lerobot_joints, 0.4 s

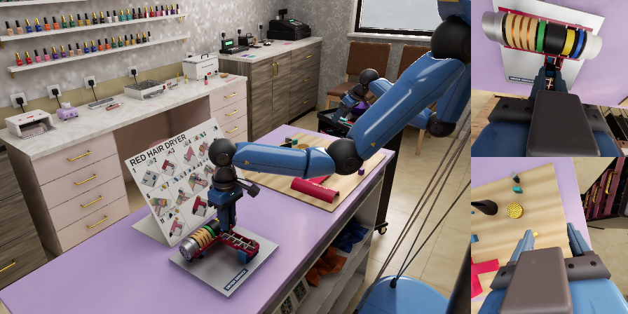R joints 5 2 118 0 -90 0, 533 -255 158, 50 -5 -87, -9 -100 0, 68. L joints 41 34 68 0 -102 -41, 492 580 111, 0 0 -100, 0 -100 0, 19. Torso joints 762. Base. Camera -42 1165 730, 57 -68 -46, -78 -63 -4
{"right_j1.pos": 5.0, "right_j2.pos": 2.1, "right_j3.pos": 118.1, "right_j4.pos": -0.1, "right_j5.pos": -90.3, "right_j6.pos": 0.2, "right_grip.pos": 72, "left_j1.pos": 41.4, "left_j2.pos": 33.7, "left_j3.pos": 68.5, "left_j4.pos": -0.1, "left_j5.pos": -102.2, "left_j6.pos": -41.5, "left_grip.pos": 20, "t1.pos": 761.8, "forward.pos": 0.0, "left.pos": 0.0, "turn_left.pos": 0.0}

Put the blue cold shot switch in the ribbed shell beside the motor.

{"right_j1.pos": 5.0, "right_j2.pos": 2.1, "right_j3.pos": 118.1, "right_j4.pos": -0.1, "right_j5.pos": -90.3, "right_j6.pos": 0.2, "right_grip.pos": 72, "left_j1.pos": 41.4, "left_j2.pos": 33.7, "left_j3.pos": 67.9, "left_j4.pos": -0.1, "left_j5.pos": -101.6, "left_j6.pos": -41.4, "left_grip.pos": 0, "t1.pos": 761.8, "forward.pos": 0.0, "left.pos": 0.0, "turn_left.pos": 0.0}
